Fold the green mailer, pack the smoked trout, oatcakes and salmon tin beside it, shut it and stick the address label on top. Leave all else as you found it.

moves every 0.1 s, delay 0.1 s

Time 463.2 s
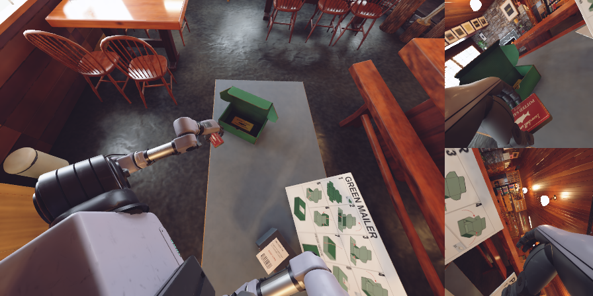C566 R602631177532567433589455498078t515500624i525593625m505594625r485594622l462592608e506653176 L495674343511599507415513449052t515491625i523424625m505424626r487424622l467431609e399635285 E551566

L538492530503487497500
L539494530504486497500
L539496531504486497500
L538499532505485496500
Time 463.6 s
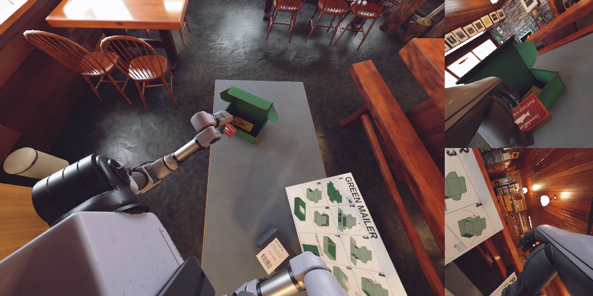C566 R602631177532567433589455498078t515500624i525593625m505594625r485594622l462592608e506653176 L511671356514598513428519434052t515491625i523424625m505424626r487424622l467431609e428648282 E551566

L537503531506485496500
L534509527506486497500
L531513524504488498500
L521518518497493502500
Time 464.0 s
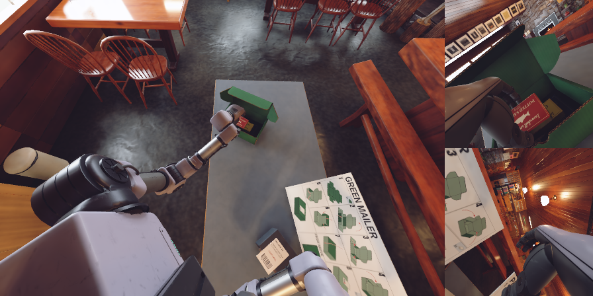C566 R602631177532567433589455498078t515500624i525593625m505594625r485594622l462592608e506653176 L529674371515596523446527420052t515491625i523424625m505424626r487424622l467431609e452650282 E551566

L511522514490497506500
L506520511488499507500
L505517509489500507500
L504512506492500505500
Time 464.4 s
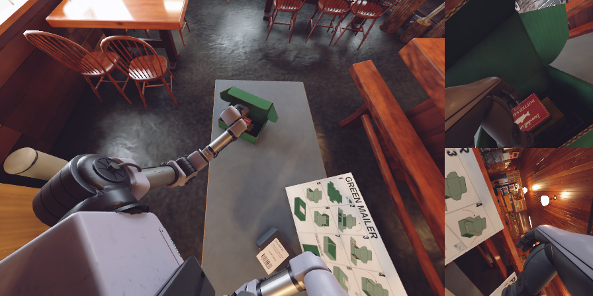C566 R602631177532567433590455498078t515500624i525593625m505594625r485594622l462592608e507653176 L533683376506599510448512415052t515491625i523424625m505424626r487424622l467431609e464646288 E551566

L502508504495500503500
L500507502497500502500
L500508501
L501507501
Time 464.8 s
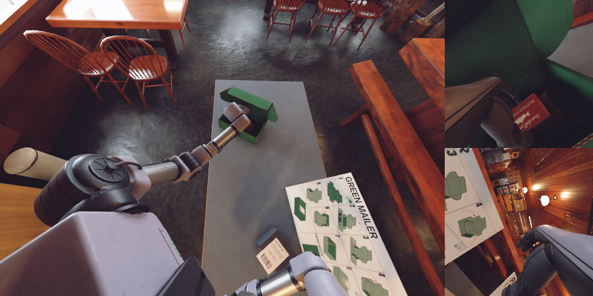C566 R602631177532567433590456498078t515500624i525593625m505594625r485594622l462592608e507653176 L534687378502600503448503415052t515491625i523424625m505424626r487424622l467431609e469643293 E551566

L501506500
L500504500
hold
hold
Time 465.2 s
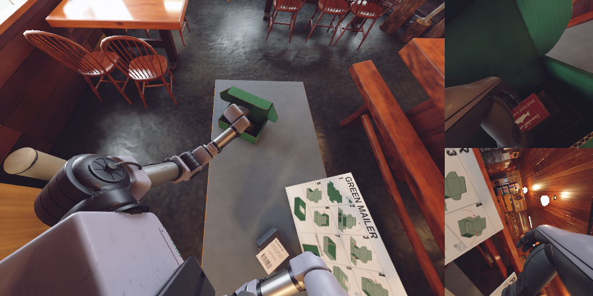C566 R602631177532567433590456498078t515500624i525593625m505594625r485594622l462592608e507653176 L534690378502600502448503415052t515491625i523424625m505424626r487424622l467431609e469643293 E551566

hold
hold
hold
L500499501
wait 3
Rt500502500i500499500r500498500l500499500 L500500500t501476497i499512498m500508498r500503500
Rt500507501i500497501m500499500 Lt500499500i500501500m500501500r500501500
Rt500502500i500499500r500500499 Lt500501500i500499500m500499500r500499500l500499500
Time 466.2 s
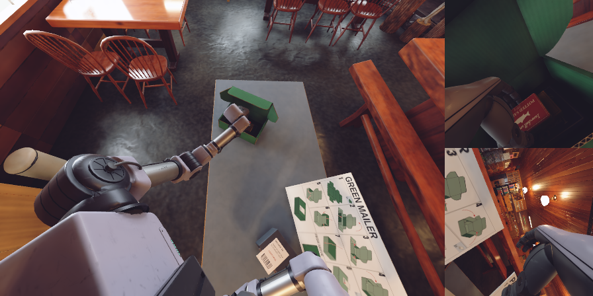C566 R602631177532567433590456498077t515501624i525593625m505594625r485593622l463591608e507653176 L534690378502600503448503415052t515492625i523424625m505424626r487424622l467431609e469643293 E551566

Ri500499500m500498500r500499500l500499500
Rl500500501 Lt500499500i500499500m500499500r500498500l500498500
Rr500499500 Lt500499500i500499500m500499500l500498500
Lt500503500i500495500m500495500r500495500l499495500
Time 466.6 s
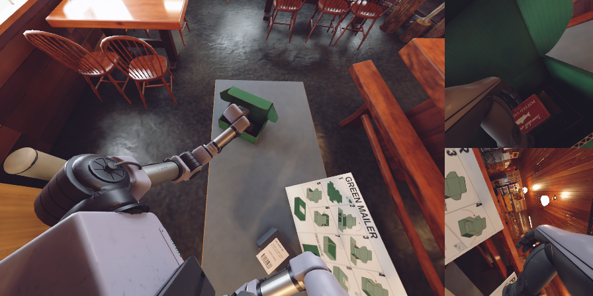C566 R602631177532567433590456498074t515502624i525591626m505592625r485592622l463591608e507653176 L534690378502600503448503415057t515494624i523423626m505423626r487423622l467430609e469643293 E551566

Li501492500m500492500r499492500l498490500
Lt500504500i501490500m500490500r499490500l496483500
Lt500504500i501490500m500489500r499489500l497484499
Lt500502500
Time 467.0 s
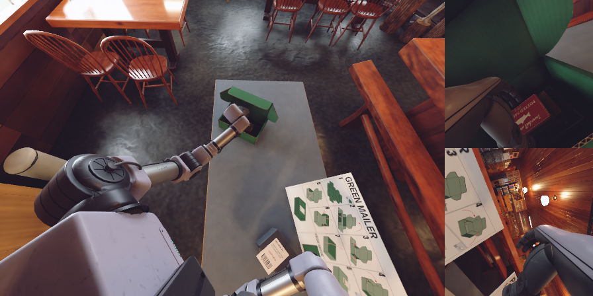C566 R602631177532567433590456498074t515502624i525591626m505592625r485592622l463591608e507653176 L534689378502600503448503415067t515497625i524415626m505415626r486415622l465419610e469643293 E551566

hold
R507494508501496502500 L500496500
R520483521504490504500 L500489500t500499500l500499500
R528476530506486506500 L501482498503500498500
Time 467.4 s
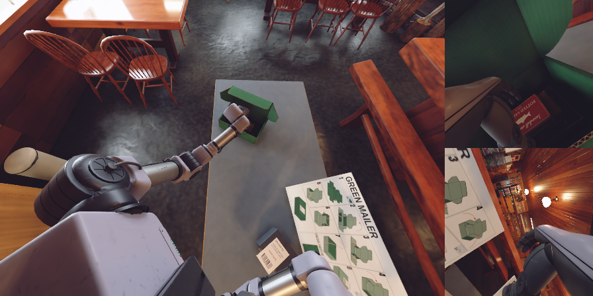C566 R603630178533568434590457500074t515502624i525591626m505592625r485592622l463591608e508653177 L534689378502600502448503415076t515499624i525409626m505408626r485408622l463409608e469643293 E551566

R529477533506484507500 L500479493510499494500
R525480533507484507500 L496478488515498492500
R522483532507484507500 L496478486516498491500
R521485534507483507500 L494478483513499492500
